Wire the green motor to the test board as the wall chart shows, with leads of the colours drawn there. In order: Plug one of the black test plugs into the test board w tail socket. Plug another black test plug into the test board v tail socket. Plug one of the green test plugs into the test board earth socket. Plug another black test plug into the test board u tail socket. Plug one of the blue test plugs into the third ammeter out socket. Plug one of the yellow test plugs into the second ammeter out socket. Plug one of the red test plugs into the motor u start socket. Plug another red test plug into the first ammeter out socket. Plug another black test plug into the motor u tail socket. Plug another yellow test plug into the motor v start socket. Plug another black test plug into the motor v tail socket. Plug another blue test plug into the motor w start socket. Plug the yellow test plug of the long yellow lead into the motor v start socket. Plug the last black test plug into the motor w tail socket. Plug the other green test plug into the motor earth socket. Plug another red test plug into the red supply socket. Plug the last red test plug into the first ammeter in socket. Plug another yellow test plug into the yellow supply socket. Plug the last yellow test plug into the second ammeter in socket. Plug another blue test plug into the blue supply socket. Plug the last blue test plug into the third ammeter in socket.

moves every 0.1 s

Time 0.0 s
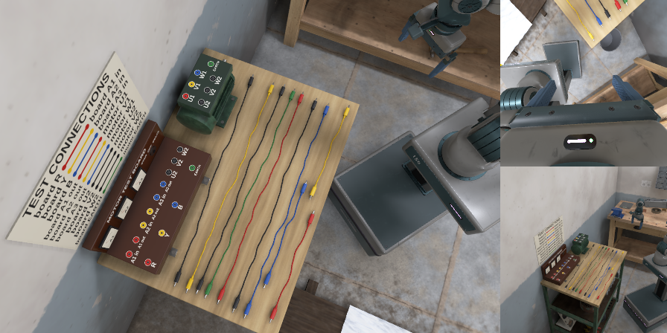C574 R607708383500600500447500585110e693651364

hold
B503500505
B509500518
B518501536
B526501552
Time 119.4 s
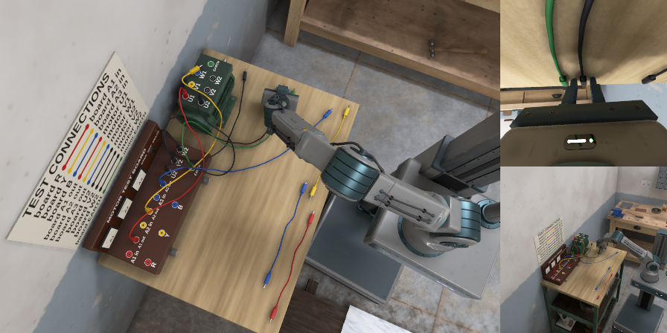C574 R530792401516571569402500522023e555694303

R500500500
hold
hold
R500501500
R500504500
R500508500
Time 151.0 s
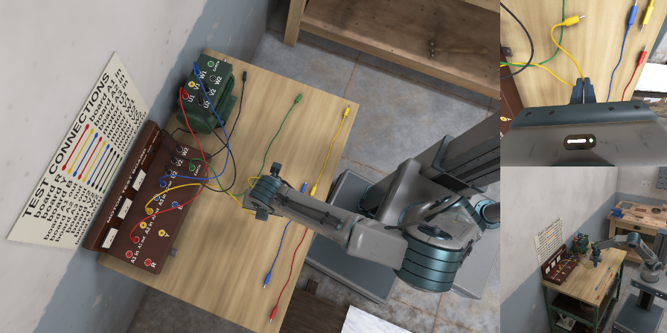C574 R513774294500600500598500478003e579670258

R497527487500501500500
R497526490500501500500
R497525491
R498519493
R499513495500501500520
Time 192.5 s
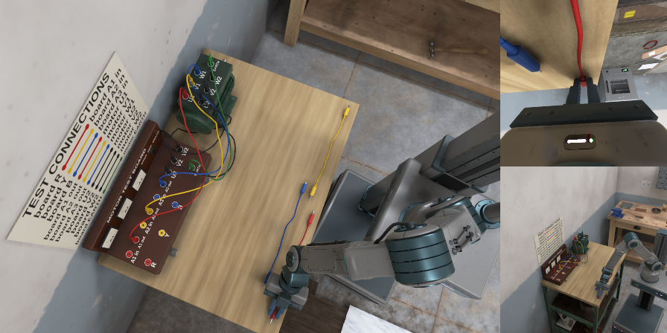C574 R522791221473571434593500462012e577671260

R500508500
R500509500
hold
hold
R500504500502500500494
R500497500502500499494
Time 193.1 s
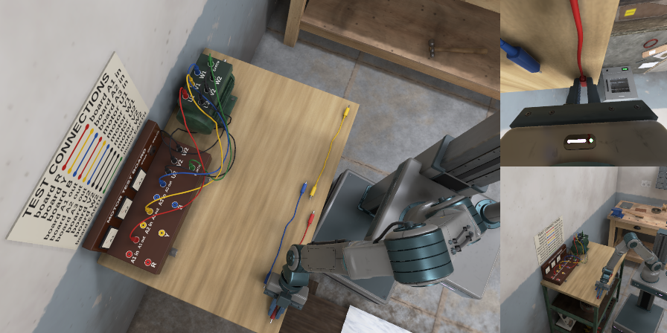C574 R522790221473570434593500462012e576671260

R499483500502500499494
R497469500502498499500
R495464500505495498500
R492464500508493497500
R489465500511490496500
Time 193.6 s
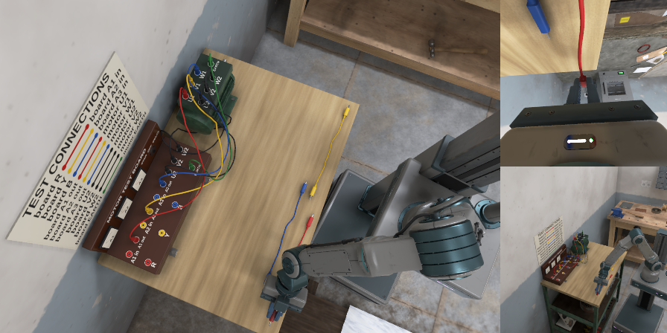C574 R520776221479576438595500468012e586663263

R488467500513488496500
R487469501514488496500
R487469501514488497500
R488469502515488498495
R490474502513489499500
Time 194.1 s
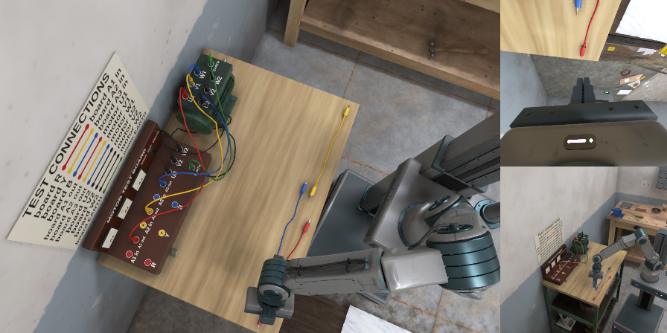C574 R514759222496591458600500490000e591662258

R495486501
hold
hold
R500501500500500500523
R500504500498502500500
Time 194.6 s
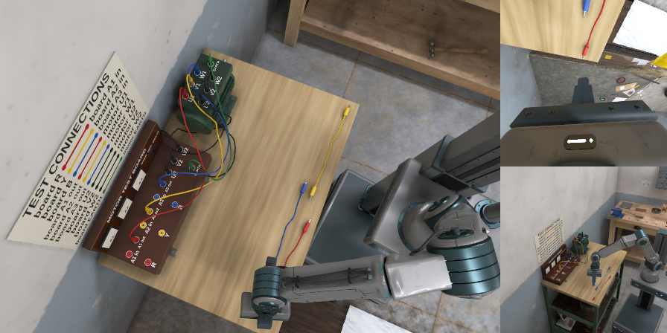C574 R512755222498593463600500495003e591662256

R501509500494506501500
R502518499489510502500
R503526499486514502500
R504532500483517504500
R504534501483518505500
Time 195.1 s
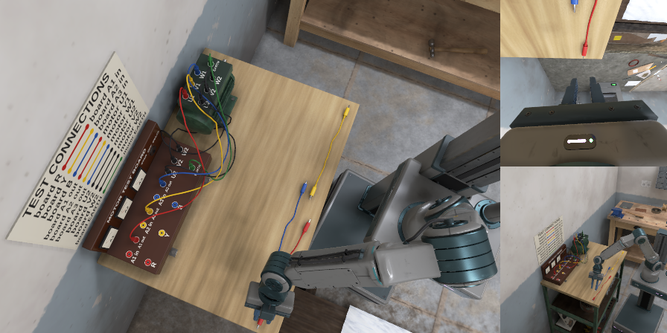C574 R513766221486583446597500475023e589662261

R504534502486516505500
R503534501490512504500
R502528501494508503500
R501520501497504502500
R501511500
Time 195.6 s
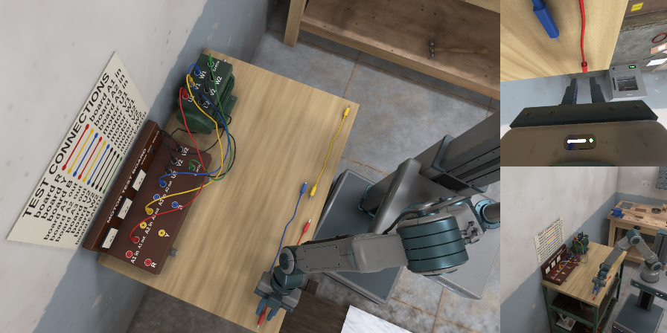C574 R514781221469571437590500456023e580667264

R500505500
hold
R500500500
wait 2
R499501496500499500500
R498503492
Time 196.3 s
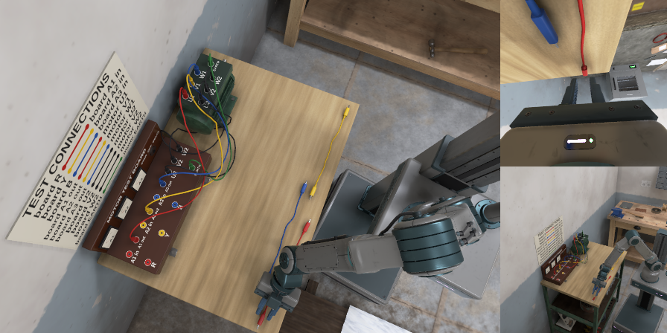C574 R514783221469571436590500457023e579668264

R497506489500499500500
R497509490500498500500
R498512493
R499513497
R500510499
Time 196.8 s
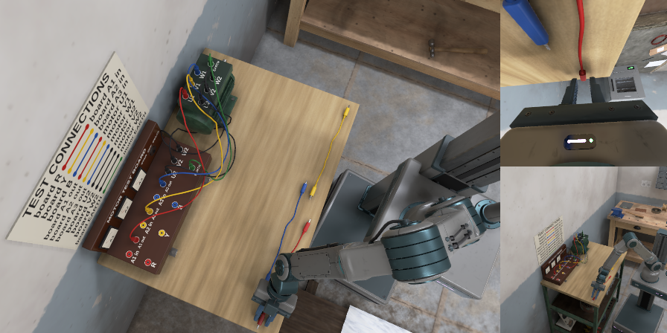C574 R513788217471571436591500458023e575672261

R501506500
R500503501
hold
R500500500
R500500500500500500487
hold
R500500500
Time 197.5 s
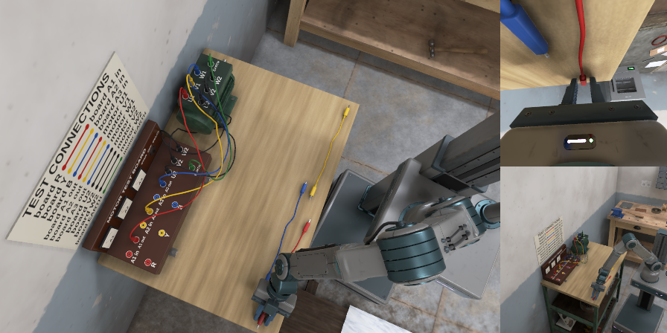C574 R513790217470571436591500458023e574673261

hold
hold
hold
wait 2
R500501500
R500504500
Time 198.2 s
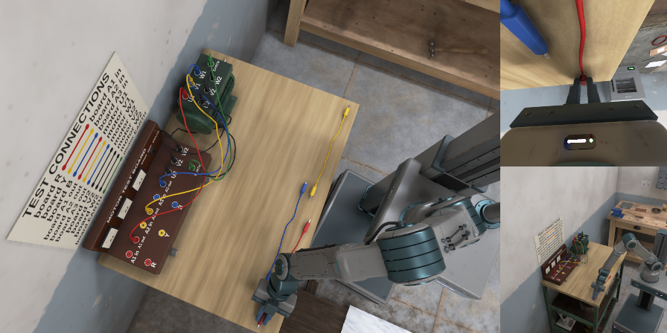C574 R513790217470571436591500458012e574673261

R500507500
R500508500
hold
hold
R500502500501500499494
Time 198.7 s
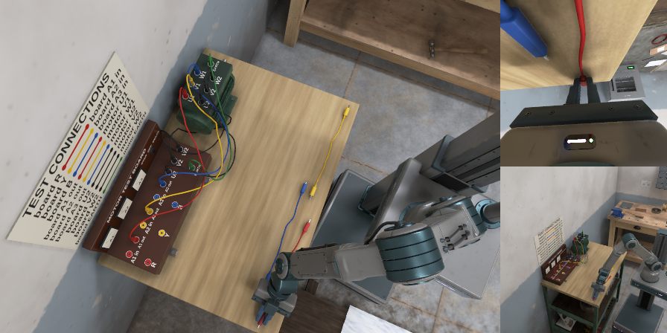C574 R513790217470570435591500459012e573673260

R500494500502500499494
R499481500502499499494
R498468500502498499500
R495465501505495498500
R493465500508492497500
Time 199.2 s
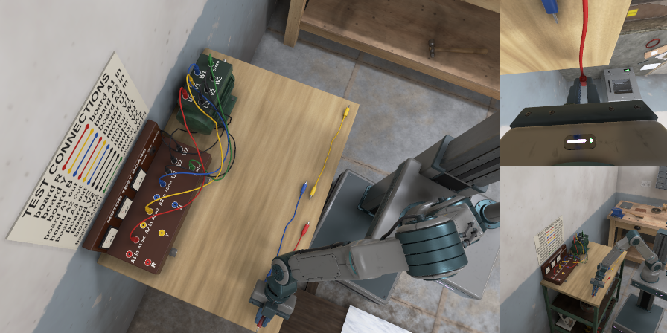C574 R512777217476575438593500464011e580667263

R491467500511490496500
R490469501513489495500
R490470502514488496500
R490470503514487496500
R490470503514487497500
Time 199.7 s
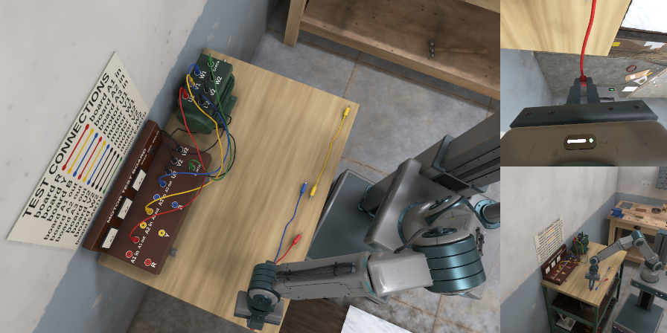C574 R507760218494589456599500485011e586665257

R490471502515487498500
R491471502515487499500
R491471502515488499500
R490470502515488500500
R490471502515487500500
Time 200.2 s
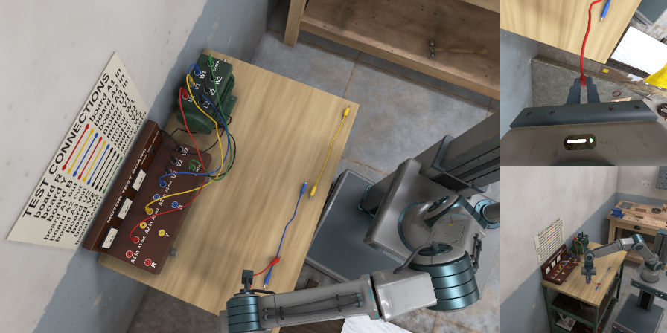C574 R502744220501598482600500509011e585669250

R490471502514487501500
R490472503514487502500
R488474504514487503500
R485478505515487503500
R480484507514487504500
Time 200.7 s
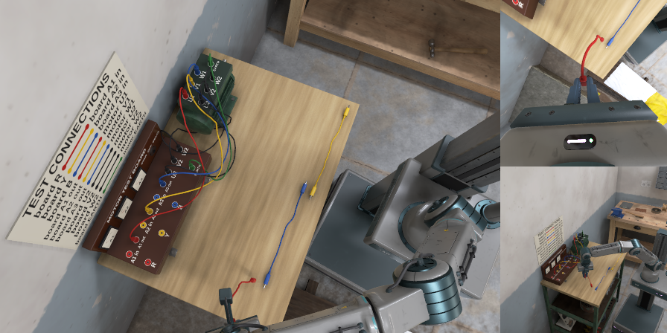C574 R495730222497600509594500533011e580675245

R477490508514488505500
R475492510514488506500
R474493510514487506500
R474493511513487507500
R473494511512487508500
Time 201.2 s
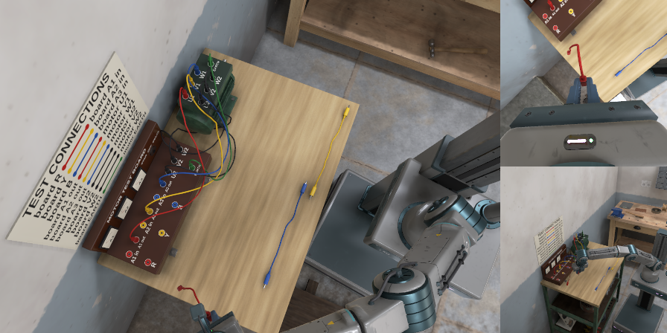C574 R480726228481593530584500554011e574684240

R474494510512487508500
R475496510512487509500
R478501509512487510500
R482508509511488510500
R487517508510488510500
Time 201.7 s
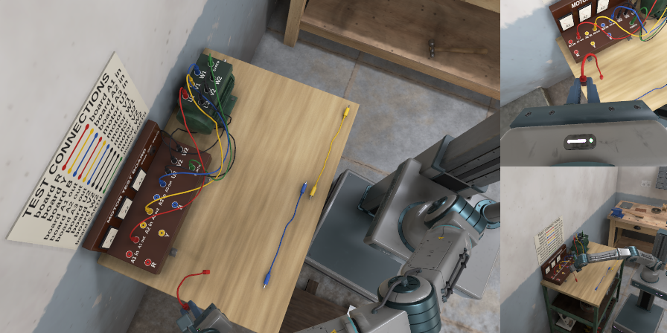C574 R468728233457580542569500572011e576685237

R492524509509488510500
R499528514507491508500
R504528520504494506500
R508528528502497503500
R510527532
